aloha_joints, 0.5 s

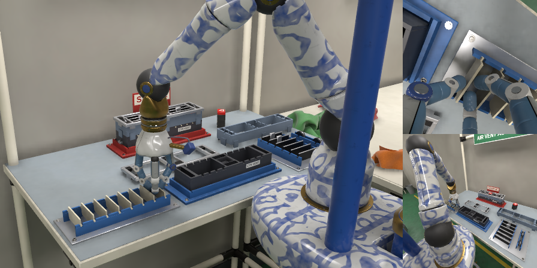R joints -61 27 -20 112 14 43 -56, 361 299 43, 0 0 -100, 1 100 0, 13, tips 0 -14 146, 12 7 147, -13 7 147. Torso joints 525. Base. Camera -478 807 563, 74 -57 -37, -60 -80 2
[-1.061, 0.478, -0.343, 1.955, 0.236, 0.745, -0.983, 0.09, 0.000, -0.014, 0.146, 0.012, 0.007, 0.147, -0.013, 0.007, 0.147, 0.525, 0.000, 0.000, 0.000]

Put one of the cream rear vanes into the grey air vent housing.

[-1.062, 0.477, -0.343, 1.956, 0.236, 0.745, -0.982, 0.00, 0.000, -0.012, 0.147, 0.003, 0.002, 0.147, -0.005, 0.003, 0.147, 0.525, 0.000, 0.000, 0.000]
